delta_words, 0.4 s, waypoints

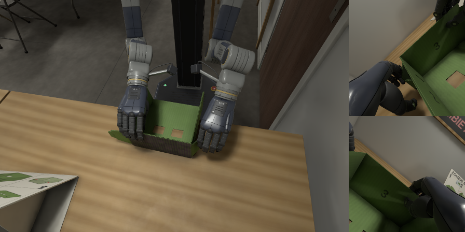R -136 522 291, -4 87 -49, -8 -49 -87, 0, tips 17 59 117, 20 73 124, 4 67 125, -13 67 121, -28 71 109. L 58 544 275, -10 98 -20, 42 22 88, 43, tips 15 -17 124, 21 -75 125, 4 -77 125, -12 -77 122, -27 -78 109. Base. Camera 601, -6 83 55, 100 7 0

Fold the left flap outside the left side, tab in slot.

R left 2 down 18 near 2 tipaway 1t502514492i500486498m501490497r501498499l501497500 L left 1 up 1 away 12 tipnear 1 cw 13 tipleft 1 close 1t500500500i501500500m499500500r500500500l500500500 B500500500
